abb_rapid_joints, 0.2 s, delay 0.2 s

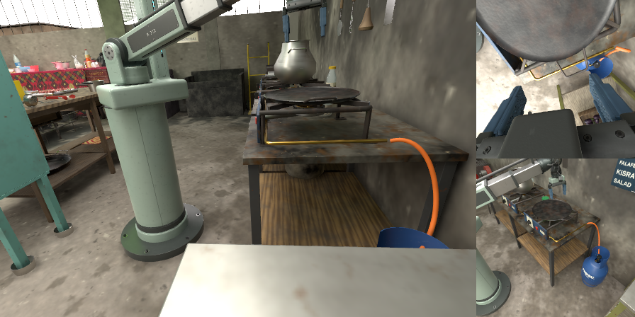R joints -27 106 126 141 -4 -102 -96, 726 331 1000, 10 -2 -99, 85 53 7, 94. Camera 1225 -344 954, -73 56 -39, 63 77 -6
MoveAbsJ [-27.2,106.4,126.2,140.7,-4.0,-101.9,-95.6], vmax, fine, tool0;
g_MoveTo 94.0;

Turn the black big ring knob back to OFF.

MoveAbsJ [-26.9,106.3,123.2,137.7,-2.6,-102.1,-94.6], vmax, fine, tool0;
